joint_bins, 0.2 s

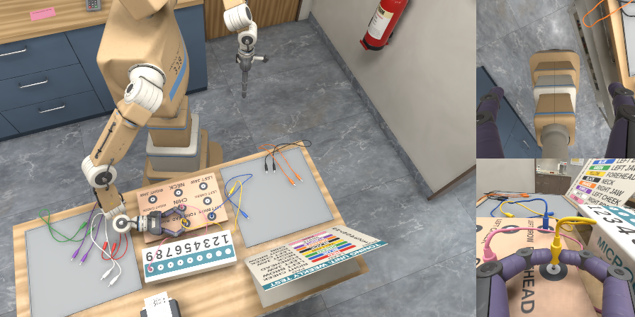R joints -49 38 -11 56 60 59 164, 136 -548 50, 98 11 -17, 12 -99 5, 6, tips 0 -12 130, 0 10 130. L joints 117 -15 -104 77 -76 30 -87, 346 -18 266, 0 0 -100, 0 -100 0, 126, tips 0 75 146, 0 -74 147. Torso joints 611. Base. Camera 293 -951 1310, 3 48 -88, 100 1 3

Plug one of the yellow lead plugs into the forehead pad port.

130 126 131 127 122 131 124 0 128 128 128 128 128 128 128 128 128 127 128 128 128 255 128 128 128 128 128 128 128 128 128 128
